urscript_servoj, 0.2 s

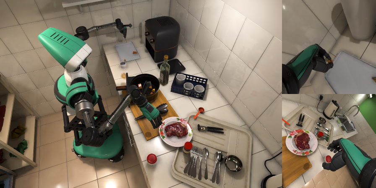R joints 122 93 -79 108 63 -109 58, 391 -532 263, -1 0 -100, 55 -84 0, 54, tips 15 12 124, 21 81 126, 4 81 126, -12 82 122, -27 84 109. L joints 113 70 -102 79 61 -81 70, 564 548 119, 0 -1 -100, -51 -86 1, 2, tips 16 -35 124, 16 -61 126, 7 -44 68, -10 -41 60, -21 -41 54. Torso joints 241. Base. Camera 170 -998 1123, 20 60 -77, 93 -36 -4
servoj([2.1345, 1.6173, -1.3871, 1.8931, 1.1078, -1.9055, 1.0171]) # right
rq_move(111) # right
set_thumb([0.015, 0.012, 0.124]) # right
set_index([0.021, 0.081, 0.126]) # right
set_middle([0.004, 0.081, 0.126]) # right
set_ring([-0.012, 0.082, 0.122]) # right
set_little([-0.027, 0.084, 0.109]) # right
servoj([1.9800, 1.2235, -1.7788, 1.3793, 1.0572, -1.4057, 1.2166]) # left
rq_move(249) # left
set_thumb([0.016, -0.035, 0.124]) # left
set_index([0.016, -0.061, 0.126]) # left
set_middle([0.007, -0.044, 0.068]) # left
set_ring([-0.010, -0.041, 0.060]) # left
set_little([-0.021, -0.041, 0.054]) # left
set_torso([0.241])
set_base([0.000, 0.000, 0.0000])

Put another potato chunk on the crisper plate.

servoj([2.1351, 1.6161, -1.3865, 1.8915, 1.1079, -1.9062, 1.0162]) # right
servoj([2.0408, 1.1980, -1.7725, 1.4507, 1.0581, -1.5149, 1.2477]) # left
rq_move(255) # left
set_thumb([0.016, -0.041, 0.123]) # left
set_index([0.017, -0.054, 0.124]) # left
set_ring([-0.011, -0.042, 0.059]) # left
